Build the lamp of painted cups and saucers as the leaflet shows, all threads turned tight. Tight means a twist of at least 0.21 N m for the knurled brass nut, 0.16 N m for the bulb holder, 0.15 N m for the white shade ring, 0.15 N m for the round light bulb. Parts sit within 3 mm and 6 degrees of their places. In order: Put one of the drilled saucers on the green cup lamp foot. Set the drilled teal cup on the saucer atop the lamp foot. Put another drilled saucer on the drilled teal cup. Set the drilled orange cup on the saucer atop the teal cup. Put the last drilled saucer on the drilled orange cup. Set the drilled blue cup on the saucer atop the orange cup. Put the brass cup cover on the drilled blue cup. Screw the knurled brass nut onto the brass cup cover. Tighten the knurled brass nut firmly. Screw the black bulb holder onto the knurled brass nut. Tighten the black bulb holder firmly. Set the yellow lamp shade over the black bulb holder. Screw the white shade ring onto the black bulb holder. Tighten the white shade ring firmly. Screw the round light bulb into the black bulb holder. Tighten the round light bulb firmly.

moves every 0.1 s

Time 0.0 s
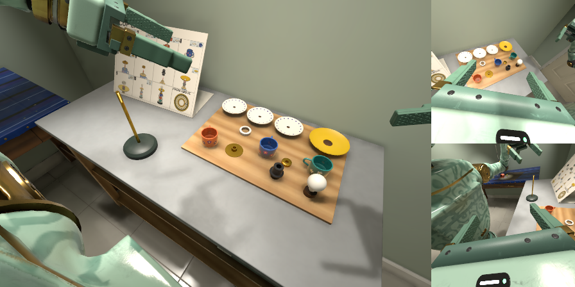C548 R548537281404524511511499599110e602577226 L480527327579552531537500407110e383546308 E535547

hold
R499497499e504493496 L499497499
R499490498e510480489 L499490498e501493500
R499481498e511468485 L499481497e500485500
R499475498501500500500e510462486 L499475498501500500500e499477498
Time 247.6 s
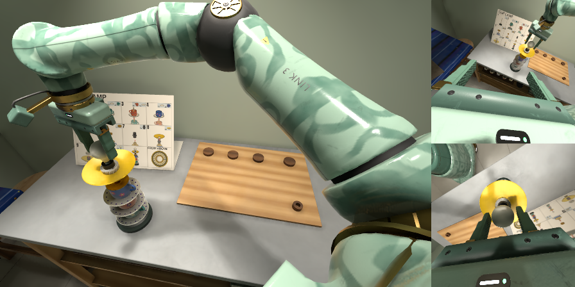C540 R429576331501600499407501537055e500512325 L392530247492552585600500510110e385548146 E461540

hold
R501500499
hold
hold
hold
R501499500500476501500
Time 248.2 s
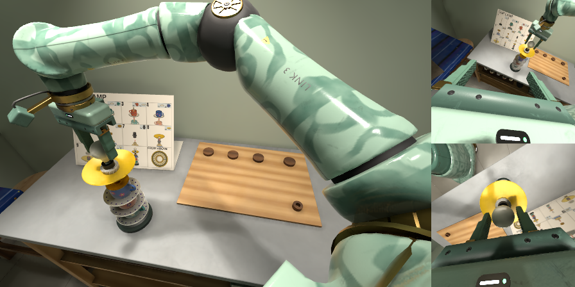C540 R429576331501600499407501537055e500512325 L392530247492552585600500510110e385548146 E461540

R501499500500453501500
R501500500500446500500
R500500501500446500500
R500500500501446501500
R500500500501446501500
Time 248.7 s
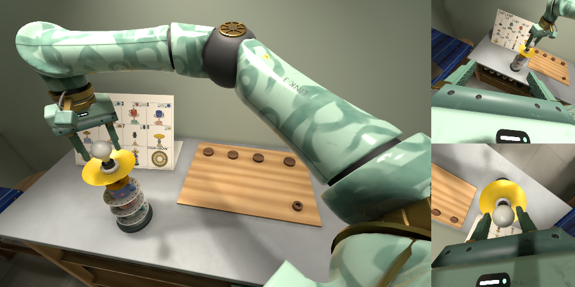C540 R429576331500600499418500443055e502520329 L392530247492552585600500510110e385548146 E461540

R501499500500446500500
R501500500500446500500
R500500500500445501500
R500500500500445501500
R501500500501446500500
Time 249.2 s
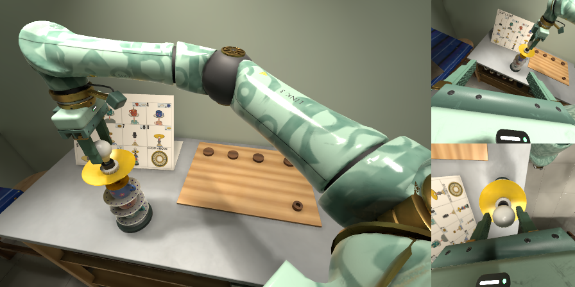C540 R429576331500600499519499402055e501529330 L392530247492552585600500510110e385548146 E461540

R501500500501446500500
R500500499500446501500
R500500499500446501500
R501500500501446500500
R501500500501446500500
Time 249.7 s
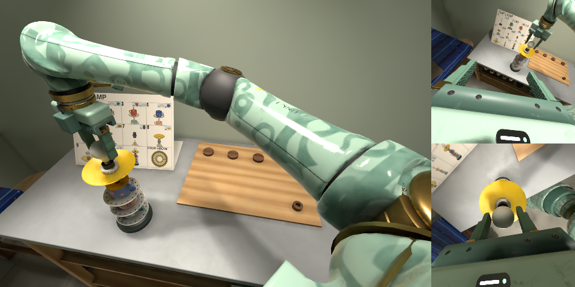C540 R429576331501600499590499457055e499537330 L392530247492552585600500510110e385548146 E461540

R500500499501446501500
R500500500500445501500
R501500500500445500500
R501500500501446500500e497507498
R500499499501446501500e499500500
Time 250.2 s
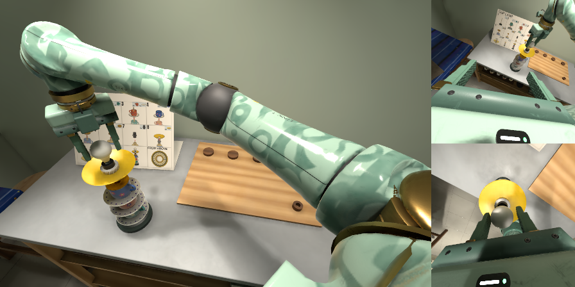C540 R429576331501600500576500565055e498543329 L392530247492552585600500510110e385548146 E461540

R500499499500450501500e500499500
R501499500500469500500
R501500500500489500500
R500500500
R500500500500501500460
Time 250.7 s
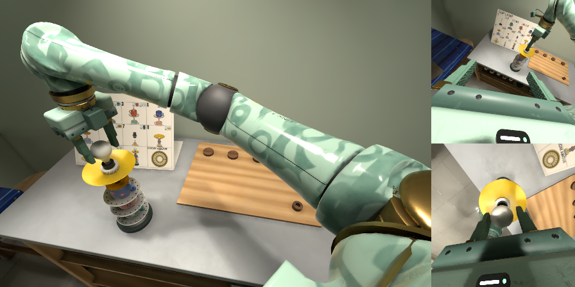C540 R429576331501600499546500589055e498544329 L391531247492552585600500510110e385548146 E461540

R500499499500501500460
R500499499500500500460
R501499501500500500490
R501499501500504501490
R501499501500524500490
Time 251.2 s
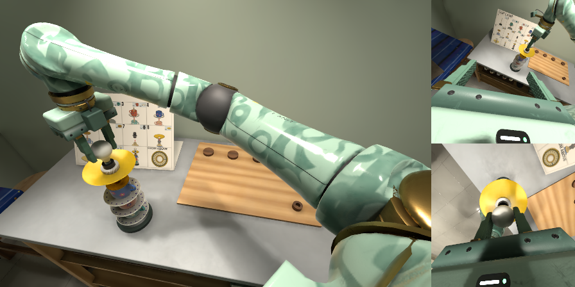C540 R429577331501600500548500588043e498543329 L391531247492552585600500510110e385548146 E461540

R501499501500544500500
R501499501500553500500
R501499501500555500500
R501499501500556500500
R501499501499556499500
